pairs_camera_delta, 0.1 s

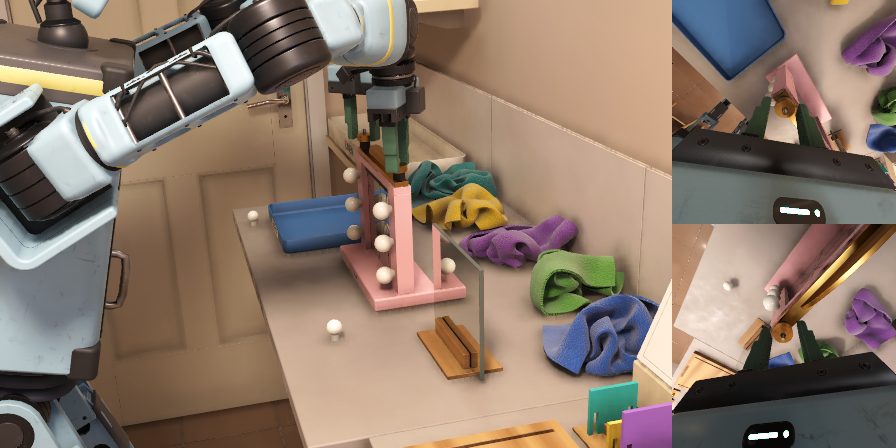R 95 -97 1288, 8 94 33, 39 -33 86, 36. L 50 -163 1486, 6 94 33, 82 14 -56, 36. Base. Camera 586, -6 -94 -33

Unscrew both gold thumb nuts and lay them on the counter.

R: position x=+0 y=+0 z=-1 rotation rx=+1.7 ry=+25.4 rz=+9.0 | L: rotation rx=+1.7 ry=+24.9 rz=+8.9 | base forward=+0 left=+0 turn_left=+0.0
